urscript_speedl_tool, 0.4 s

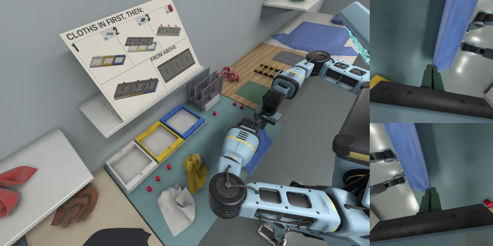R 361 743 571, 1 100 0, -71 1 70, 2. L 209 743 409, -1 100 -2, 72 -1 -69, 2. Base. Camera 821, -7 76 65, 100 9 0

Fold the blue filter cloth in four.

speedl(in_tool([0.001, 0.086, 0.044, 0.00, 0.00, 0.00]), a=5) # right
rq_move(255) # right
speedl(in_tool([0.002, -0.087, 0.042, 0.00, 0.00, 0.00]), a=5) # left
rq_move(255) # left
set_base([0.000, 0.000, 0.000])
